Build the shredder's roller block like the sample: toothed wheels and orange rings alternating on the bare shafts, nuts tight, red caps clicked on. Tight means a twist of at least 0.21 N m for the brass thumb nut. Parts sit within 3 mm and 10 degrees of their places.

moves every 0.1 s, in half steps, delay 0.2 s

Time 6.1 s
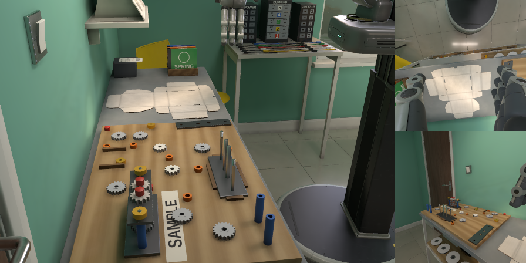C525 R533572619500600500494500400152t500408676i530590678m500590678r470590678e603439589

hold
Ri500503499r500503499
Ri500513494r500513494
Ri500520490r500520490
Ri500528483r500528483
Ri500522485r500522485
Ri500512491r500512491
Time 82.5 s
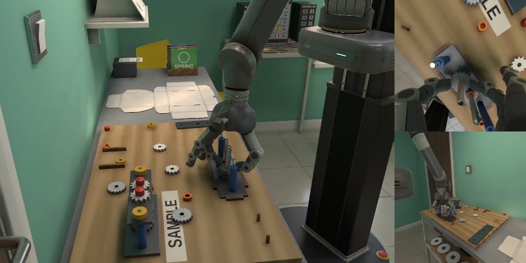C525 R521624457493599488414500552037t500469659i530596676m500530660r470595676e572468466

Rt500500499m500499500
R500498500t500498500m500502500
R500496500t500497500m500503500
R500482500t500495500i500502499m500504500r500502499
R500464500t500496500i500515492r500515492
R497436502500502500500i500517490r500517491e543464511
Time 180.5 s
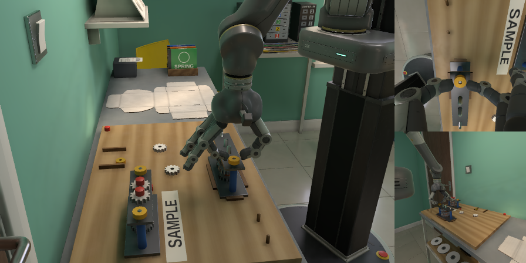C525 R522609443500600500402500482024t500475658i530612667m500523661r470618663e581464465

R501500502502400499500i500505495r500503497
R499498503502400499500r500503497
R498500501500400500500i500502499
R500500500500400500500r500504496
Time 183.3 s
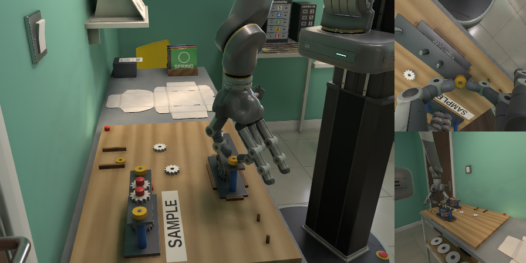C525 R522609443500600500565500424019t500478658i530616664m500521661r470616664e560459484

R498500501500598500500i500492505r500492505
R498500501500598500500i500492505r500492505
R498500501500598500500i500492505r500492505e535506469
R498500501500598500500i500492504r500493504
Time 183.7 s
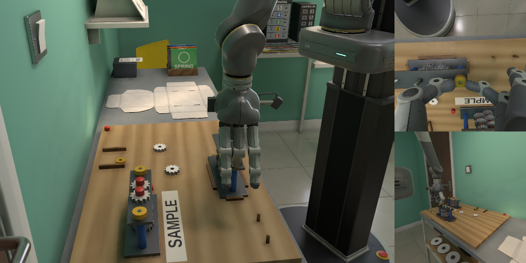C525 R522609443500600500494500400019t500478658i530607670m500521661r470607670e567459478

R498500501500598500500
R498500501500598500500
R498500501501598502500i500496501r500498501
R498500501501598502500
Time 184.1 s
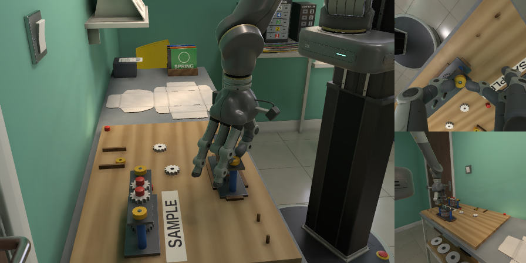C525 R522609443501600500427500432019t500478658i530598675m500520661r470599675e574461471

R498500501500598500500
R498500501500598500500e539520467
R500500500500598500500
R501500502500598500500
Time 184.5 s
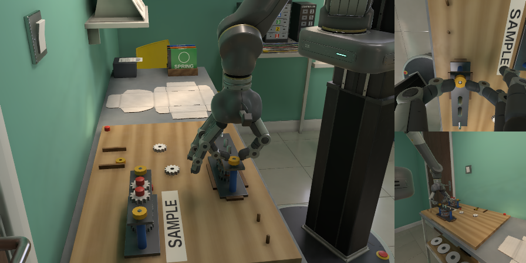C525 R522609443501600500400501501019t500478658i530594676m500520661r470598675e581464465

R500500500500592500500
R500500500503556501500
R500500500503518501500
R500500500500502500500
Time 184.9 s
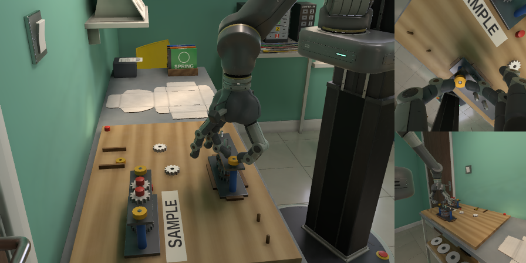C525 R522609443500600499425501566019t500478658i530594676m500520661r470598675e589469458

hold
hold
R500498500t500508495m500486492
Rt500503499m500495498
Rt500499500m500501500
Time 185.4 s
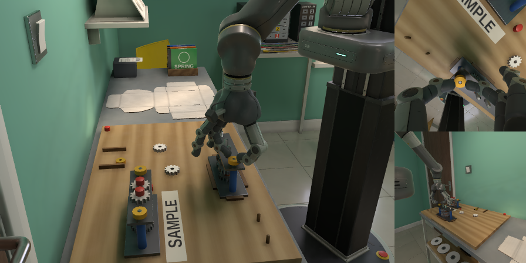C525 R522609443500600500427500568019t500478658i530594676m500520661r470598675e590470457

R500500500500492500500t500498500m500502500
R500502500500456500500t500496500m500504500
R501502502500418500500t500497500i500507497m500503500r500506497
R499500503500402500500t500499500i500519490r500515491e469478526
R498498501500400500500i500518490m500500499r500520487
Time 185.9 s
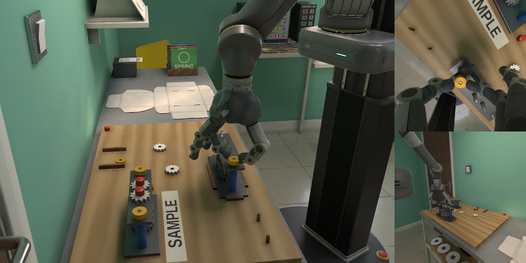C525 R522610442500600500413500549024t500475658i530594676m500522661r470598675e588469459

R500500500500400500500i500516490r500518487
R500500500500398500500i500513490r500512490
R499500503500398500500i500511492r500507494
R500498500500400500500i500508494r500504496
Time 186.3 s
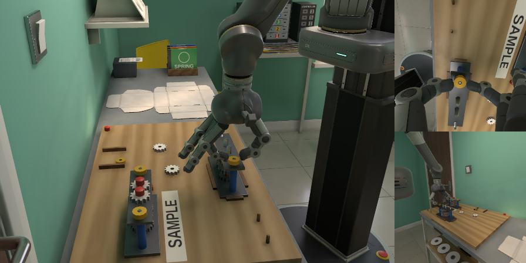C525 R522610443500600500404500474025t500475658i530615665m500523660r470619662e581464465

R500500500500400500500r500503498
R500500500500400500500e471492525
R501500502502400499500
R500500500500400500500
